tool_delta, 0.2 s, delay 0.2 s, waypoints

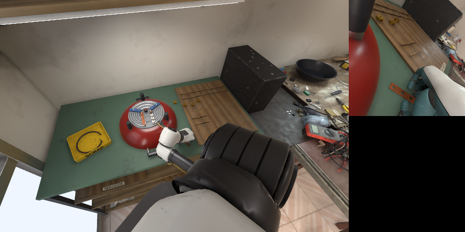R 57 735 413, 5 100 4, 77 -6 64, 14, tips 17 26 107, 17 68 108, 7 43 74, -10 40 66, -22 39 60. Base. Head -51 51. Camera 732, 0 78 63, 100 0 0

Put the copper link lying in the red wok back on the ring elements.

R500500501501500502493t500505500i500495500m500500499r500500499l500499499 B500500500
